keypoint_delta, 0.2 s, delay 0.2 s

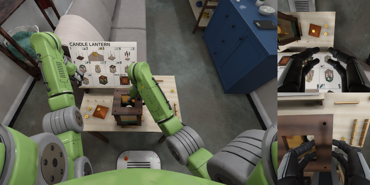R 0 636 313, -1 100 0, 100 1 0, 39, tips 19 -27 146, 18 27 146, -18 27 146, -18 -28 146. L -349 560 392, -1 100 0, -100 -1 5, 21, tips 18 19 147, 18 -18 146, -18 -19 147, -18 19 147. Base. Camera 1658, 0 87 50, 100 0 0

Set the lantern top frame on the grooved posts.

R498511500516500500486500500t500524491i500466486m500467487r500534486 L499501500496500501505500500t500500499i500500500m500500500r500500501 B500500500
